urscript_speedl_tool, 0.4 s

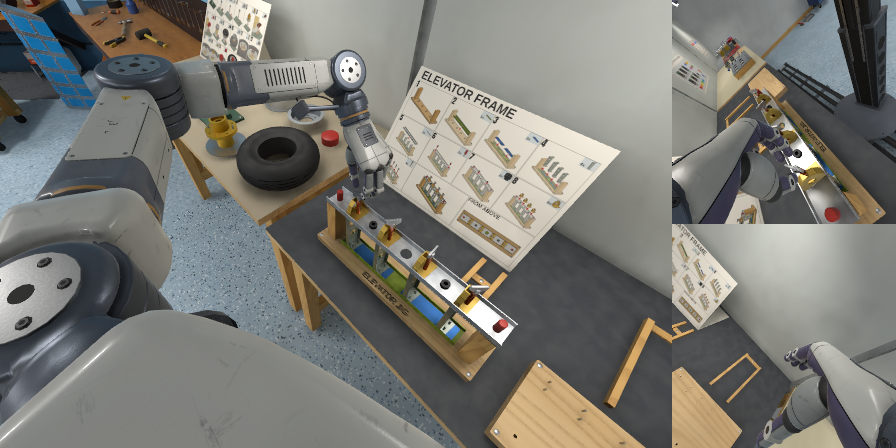R 580 141 -54, 0 100 0, 56 0 83, 96, tips 15 -12 123, 21 106 124, 4 106 125, -13 107 122, -28 104 102. L 54 455 455, 0 100 0, -55 0 84, 22, tips 15 -29 124, 24 -65 125, 7 -65 125, -10 -40 66, -22 -39 59. Base. Camera 698, 0 79 62, 100 0 0

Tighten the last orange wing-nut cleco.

speedl(in_tool([0.000, 0.000, 0.000, 0.00, 0.00, 0.00]), a=5) # right
rq_move(0) # right
set_thumb([0.000, 0.000, 0.000]) # right
set_index([0.000, 0.000, 0.000]) # right
set_middle([0.000, 0.000, 0.000]) # right
set_ring([0.000, 0.000, 0.000]) # right
set_little([0.000, 0.000, 0.000]) # right
speedl(in_tool([0.000, 0.000, 0.001, 0.00, 0.00, -1.54]), a=5) # left
rq_move(198) # left
set_thumb([0.000, 0.000, 0.000]) # left
set_index([0.000, 0.000, 0.000]) # left
set_middle([0.000, 0.000, 0.000]) # left
set_ring([0.000, 0.000, 0.000]) # left
set_little([0.000, 0.000, 0.000]) # left
set_base([0.000, 0.000, 0.000])
